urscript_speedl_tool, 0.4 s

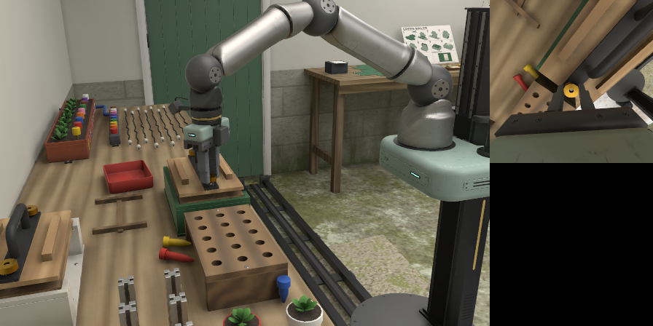R -87 363 964, 0 100 0, 49 0 87, 27. Camera 486, -1 33 94, 100 3 0

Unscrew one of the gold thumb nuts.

speedl(in_tool([0.000, 0.000, -0.001, 0.00, 0.00, -1.02]), a=5)
rq_move(203)
